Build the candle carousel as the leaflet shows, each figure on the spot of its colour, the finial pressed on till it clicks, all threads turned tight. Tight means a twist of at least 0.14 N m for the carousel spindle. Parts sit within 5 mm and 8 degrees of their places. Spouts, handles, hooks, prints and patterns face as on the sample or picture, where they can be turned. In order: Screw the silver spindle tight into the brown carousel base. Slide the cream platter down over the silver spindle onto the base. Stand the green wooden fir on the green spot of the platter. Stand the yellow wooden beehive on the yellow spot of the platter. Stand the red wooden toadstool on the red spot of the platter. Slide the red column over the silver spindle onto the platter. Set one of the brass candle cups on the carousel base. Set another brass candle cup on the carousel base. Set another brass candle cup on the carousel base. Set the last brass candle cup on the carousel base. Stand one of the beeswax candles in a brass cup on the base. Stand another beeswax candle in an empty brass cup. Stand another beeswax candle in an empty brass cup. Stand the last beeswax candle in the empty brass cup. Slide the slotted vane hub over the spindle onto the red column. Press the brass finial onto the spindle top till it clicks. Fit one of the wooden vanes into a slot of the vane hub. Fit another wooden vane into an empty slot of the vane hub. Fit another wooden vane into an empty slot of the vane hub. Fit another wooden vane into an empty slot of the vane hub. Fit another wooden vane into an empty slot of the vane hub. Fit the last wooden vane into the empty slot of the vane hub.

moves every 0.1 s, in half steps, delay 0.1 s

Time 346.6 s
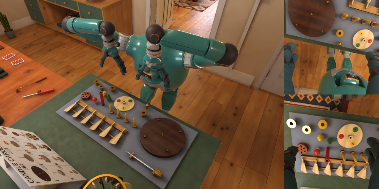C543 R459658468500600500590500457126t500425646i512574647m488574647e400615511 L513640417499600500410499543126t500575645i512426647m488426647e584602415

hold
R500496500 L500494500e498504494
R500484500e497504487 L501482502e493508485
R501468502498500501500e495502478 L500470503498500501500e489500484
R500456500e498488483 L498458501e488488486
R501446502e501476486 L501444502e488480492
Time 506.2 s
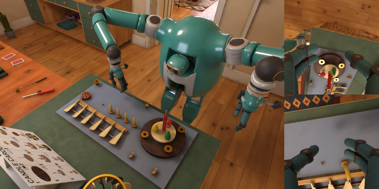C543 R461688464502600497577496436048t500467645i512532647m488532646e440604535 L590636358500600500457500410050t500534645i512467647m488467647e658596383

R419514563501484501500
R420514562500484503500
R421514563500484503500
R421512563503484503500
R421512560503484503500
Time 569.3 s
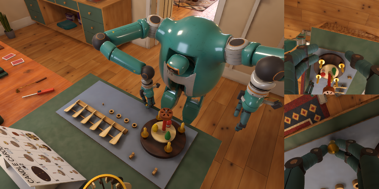C543 R507703440500600500557500418011t500486644i512515646m488513646e447622478 L590636358500600500457500410050t500534645i512467647m488467647e658596383

R500478497
R504458487
R510440476
R517426457
R522420443
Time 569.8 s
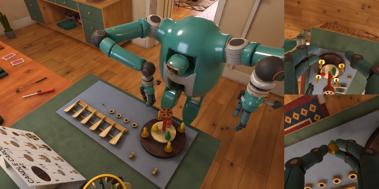C543 R509692436500600500557500418011t500486645i512515646m488513646e449615474 L590636358500600500457500410050t500534645i512467647m488467647e658596383

R526416436
R526418436
R525418435e539452460
R525416435e542452460
R525416435e545456463
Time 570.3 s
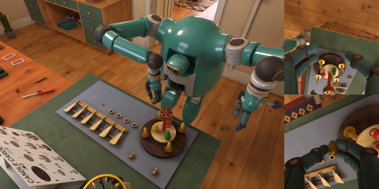C543 R515669418500600501557500418011t500486645i512515646m488513646e459602463 L590636358500600500457500410050t500534645i512467647m488467647e657596383

R525420435
R526418433
R526426433
R527436426
R529456425
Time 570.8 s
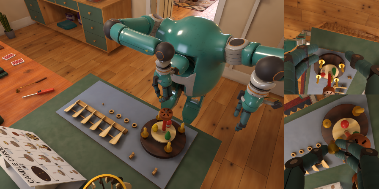C543 R522647399500600501557501418011t500486645i512515646m488513646e474593453 L590636358500600500457500410050t500534645i512467647m488467647e657596383

R523484442
R512508465497500500500
R504510484
R499504496
R500500500
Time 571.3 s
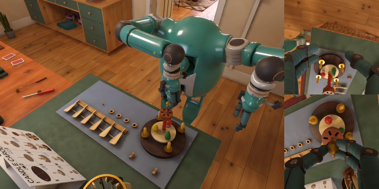C543 R526645388500600500557500418011t500486645i512515646m488513646e482594448 L590636358500600500457500410050t500534645i512467647m488467647e657596383

hold
R500502500
R497510500497500497500
R496520499494500494500
R497520500
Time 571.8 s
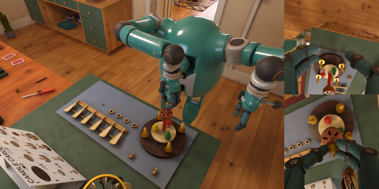C543 R526647388502600499557498418011t500486645i512515646m488513646e480595448 L590636358500600500457500410050t500534645i512467647m488467647e658596383

R499516501e493502504
R500516500
R500516500
R500518500
R500514500
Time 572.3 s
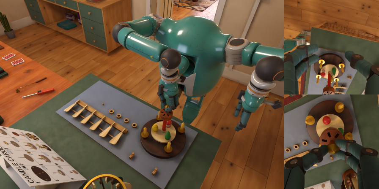C543 R526651388503600497557496418011t500486645i512515646m488513646e479597449 L590636358500600500457500410050t500534645i512467647m488467647e658596383

R500508500
hold
hold
R500510500t500527485i500476489m500479490
R500516500t500531481i500473486m500475488
R500522500500500500500t500532481i500472486
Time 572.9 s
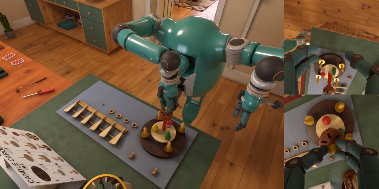C543 R526653388503600497557496418010t500487644i512515646m488513646e478598449 L590636358500600500457500410050t500534645i512467647m488467647e658596383

R500526500m500475488
Rt500532480i500473487m500474487
R501524499
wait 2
R501526499
R501528499
hold
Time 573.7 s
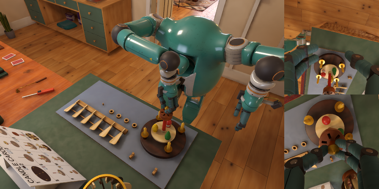C543 R526653388503600496557495418009t500487644i512515646m488513645e478598449 L590636358500600500457500410050t500534645i512467647m488467647e657596383

hold
R501520499
R501512499
R501504499
R501498499
R501496499
hold
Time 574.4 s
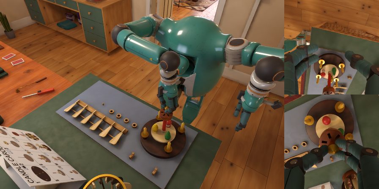C543 R526653388503600497557496418010t500487644i512515646m488513646e478598448 L590636358500600500457500410050t500534645i512467647m488467647e658596383

hold
hold
Rt500525486i500479491m500480491
Rt500509497i500493498m500493498
Rt500499500i500501500m500501500
Rt500498500i500502500m500502500
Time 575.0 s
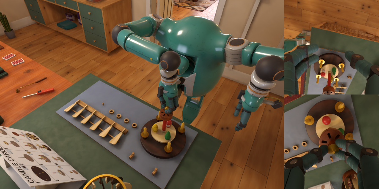C543 R526653388503600497557496418013t500485645i512515647m488514646e478598448 L590636358500600500457500410050t500534645i512467647m488467647e658596383

Rt500498499i500503499m500503499
Rt500497499i500504499m500504499
Rt500493500i500506500m500508500
Rt500492501
Rt500495501m500505501
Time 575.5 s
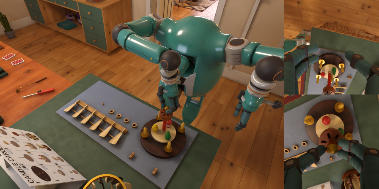C543 R526652388503600497557496418027t500477645i512521646m488521646e478598448 L590636358500600500457500410050t500534645i512467647m488467647e658596383

hold
hold
Ri500501500
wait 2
R500478500
R496458501t500504500i500496500m500496500
R480450503500494500500t500504499i500497499m500497499
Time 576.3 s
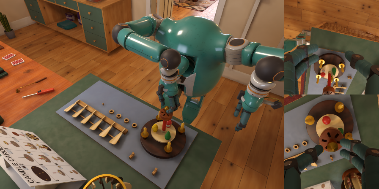C543 R526648388503600497557496418029t500476645i512523646m488523647e479596449 L590636358500600500457500410050t500534645i512467647m488467647e658596383

R458458506500486500500t500515495i500488497m500488497e480480517
R434488505501482499500t500503499i500498499m500497499e465494524
R419526508503478500500t500513495i500490497m500489497
R425556508503478500500t500495503i500503502m500504502
R435572506503482500500t500494503m500504502
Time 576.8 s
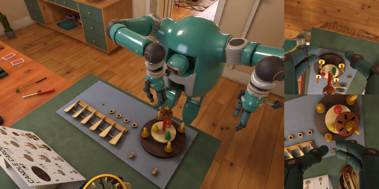C543 R509649390504600499570497429008t500488642i512514644m488513644e469597455 L590636358500600500457500410050t500534645i512467647m488467647e658596383

R439578505503484500500
R439580505500482500500
R441582506500482500500
R439580505500484500500e475538517
R441580503503484500500e479536516
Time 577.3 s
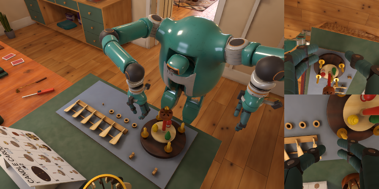C543 R492671392504600501581498441021t500480645i512518647m488518647e460610460 L590636358500600500457500410050t500534645i512467647m488467647e658596383

R442578505503484500500e483540514
R443576506500484500500e486542514
R446568503500484500500e490536513
R459556505501488501500
R476538502500492500500
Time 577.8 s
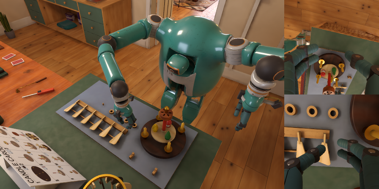C543 R478689394504600504588498453021t500480645i512518647m488518647e457619463 L590636358500600500457500410050t500534645i512467647m488467647e658596383

R487514499
R496504501
hold
hold
R497518500500502503500
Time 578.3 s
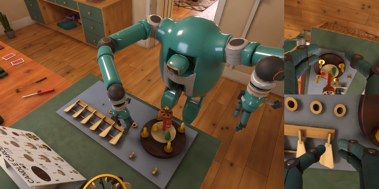C543 R476693394504600504589498455021t500480645i512518647m488518647e457622464 L590636358500600500457500410050t500534645i512467647m488467647e658596383

R494536500
R497546500501502501500
R499542501
R501532501
R500522500
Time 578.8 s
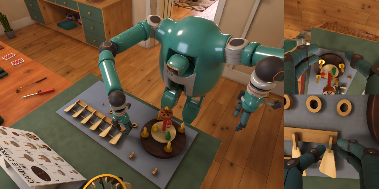C543 R475703394502600504589500454021t500480645i512518647m488518647e458627463 L590636358500600500457500410050t500534645i512467647m488467647e657596383

R500510500
hold
R500500500t500504500i500496500m500496500
Rt500505500i500495500m500495500
Rt500505500i500495500m500495500
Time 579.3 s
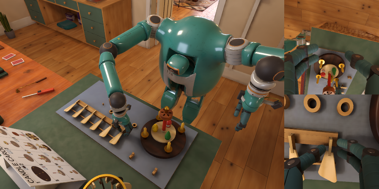C543 R475704394502600504589500454018t500482646i512517647m488517647e458628463 L590636358500600500457500410050t500534645i512467647m488467647e658596383

Rt500505500i500495500m500495500
Rt500505500i500495500m500495500
Rt500505500i500495500m500495500
Rt500501500i500495500m500495500
Ri500495500m500499500
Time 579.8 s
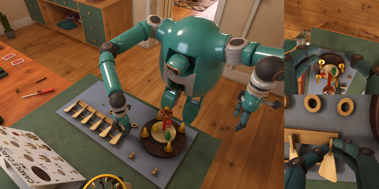C543 R475704394502600504589500454006t500487646i512509647m488511647e458628463 L590636358500600500457500410050t500534645i512467647m488467647e658596383

Rt500502499i500499499m500498499
Rt500507498i500498499m500496498
Rt500511496i500495497m500492497
Rt500513494i500492496m500491496
Rt500512495m500490496
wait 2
R499500501496500493500i500493497
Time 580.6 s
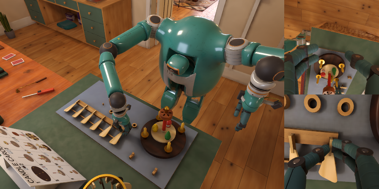C543 R475704394502600504589500454003t500489645i512508646m488510647e458628463 L590636358500600500457500410050t500534645i512467647m488467647e658596383

R497496503491500489500
R499490501493500490500
R500480500
R500462500500500500500
R504442499500498500500e496462499
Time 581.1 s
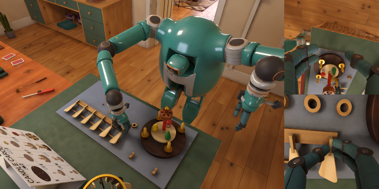C543 R475701395508600500588492454003t500489646i512508646m488510647e455627466 L590636358500600500457500410050t500534645i512467647m488467647e658596383

R521432496500490500500
R540428491501480501500
R555426487500472503500
R565424482499466501500
R568424482500464500500
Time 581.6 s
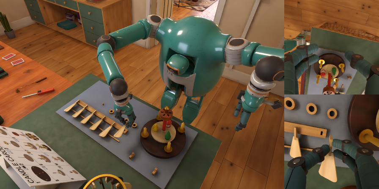C543 R484681392507600501595493469003t500489646i512508646m488510647e458616462 L590636358500600500457500410050t500534645i512467647m488467647e658596383

R568422482501464501500
R568422482501464501500e543454464
R568424482499466501500e546454467
R568424482499466501500e551458468
R568422482500464500500e556458468
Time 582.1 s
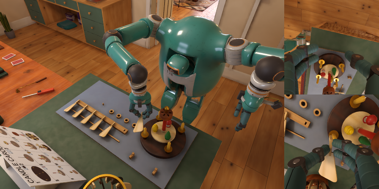C543 R501662387506600503600494500003t500489646i512508646m488510647e467607454 L590636358500600500457500410050t500534645i512467647m488467647e657596383

R569424481500464500500
R570424479499464501500
R575432481500462503500
R578448481499460501500
R565496482499466501500
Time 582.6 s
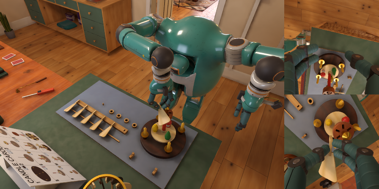C543 R523640381503600505593495538003t500489646i512508646m488510647e490595444 L590636358500600500457500410050t500534645i512467647m488467647e657596383

R545542485500476500500
R521554493
R506542497
R500524500
hold
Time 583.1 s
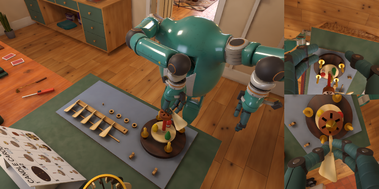C543 R531648379503600505586495551003t500489646i512508646m488510647e494600441 L590636358500600500457500410050t500534645i512467647m488467647e657596383

hold
hold
R496510507497498497500e479498507
R493518513494496494500
R493520510497496494500
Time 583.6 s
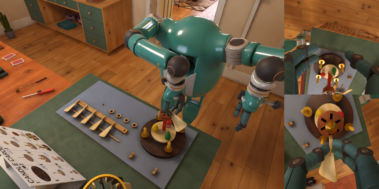C543 R530651380504600503585495552003t500489646i512508646m488510647e489601442 L590637358500600500457500410050t500534645i512467647m488467647e658596383

R496516504499498496500
R499514501
R501512501499500499500
R500510500496500499500
R499508501494500497500
